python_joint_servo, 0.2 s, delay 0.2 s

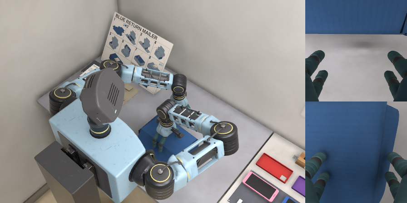R joints 91 18 -112 106 84 -69 -90, 380 -15 100, 0 0 -100, -100 2 0, 94, tips 19 -54 132, 19 56 131, -19 58 131, -19 -55 132. L joints 76 13 -93 67 76 -77 -37, 548 44 88, 7 0 -100, 4 100 0, 98, tips 19 57 131, 19 -57 131, -19 -57 131, -19 57 131. Torso joints 801. Base. Camera -309 -546 1410, 48 43 -77, 66 -75 0
right.servo_j([1.585, 0.317, -1.952, 1.843, 1.473, -1.207, -1.577])
right.gripper.move(0.094)
right.move_thumb(0.019, -0.054, 0.132)
right.move_index(0.019, 0.056, 0.131)
right.move_middle(-0.019, 0.058, 0.131)
right.move_ring(-0.019, -0.055, 0.132)
left.servo_j([1.324, 0.232, -1.616, 1.164, 1.327, -1.341, -0.645])
left.gripper.move(0.098)
left.move_thumb(0.019, 0.057, 0.131)
left.move_index(0.019, -0.057, 0.131)
left.move_middle(-0.019, -0.057, 0.131)
left.move_ring(-0.019, 0.057, 0.131)
torso.move(0.801)
base.move(0.000, 0.000, 0.000)

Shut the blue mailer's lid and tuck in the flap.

right.servo_j([1.556, 0.306, -1.967, 1.811, 1.457, -1.188, -1.590])
right.gripper.move(0.098)
right.move_thumb(0.018, -0.057, 0.132)
right.move_index(0.019, 0.058, 0.131)
right.move_ring(-0.019, -0.054, 0.132)
left.servo_j([1.353, 0.232, -1.593, 1.161, 1.346, -1.378, -0.658])
left.gripper.move(0.099)
